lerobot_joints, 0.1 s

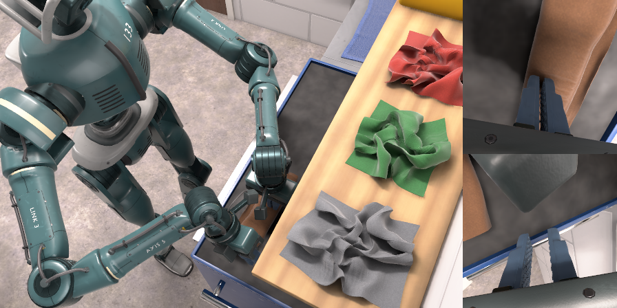R joints 71 44 -73 105 54 -82 -31, 547 -188 477, 47 -1 -88, 88 0 47, 19. L joints 67 1 -68 68 60 -99 -31, 506 -30 417, 1 0 -100, -100 1 -1, 4. Torso joints 498. Base. Camera 736 -403 1417, -34 39 -86, 86 49 -12
{"right_j1.pos": 71.2, "right_j2.pos": 43.8, "right_j3.pos": -73.3, "right_j4.pos": 104.7, "right_j5.pos": 53.8, "right_j6.pos": -82.4, "right_j7.pos": -31.5, "right_grip.pos": 18, "left_j1.pos": 66.9, "left_j2.pos": 1.3, "left_j3.pos": -68.1, "left_j4.pos": 67.6, "left_j5.pos": 59.7, "left_j6.pos": -99.1, "left_j7.pos": -31.2, "left_grip.pos": 4, "t1.pos": 498.2, "forward.pos": 0.0, "left.pos": 0.0, "turn_left.pos": 0.0}

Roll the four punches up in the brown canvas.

{"right_j1.pos": 71.2, "right_j2.pos": 43.7, "right_j3.pos": -73.2, "right_j4.pos": 104.6, "right_j5.pos": 53.8, "right_j6.pos": -82.4, "right_j7.pos": -31.5, "right_grip.pos": 18, "left_j1.pos": 66.2, "left_j2.pos": 1.8, "left_j3.pos": -68.2, "left_j4.pos": 69.1, "left_j5.pos": 59.8, "left_j6.pos": -99.4, "left_j7.pos": -30.4, "left_grip.pos": 6, "t1.pos": 498.0, "forward.pos": -0.1, "left.pos": 0.0, "turn_left.pos": 0.0}
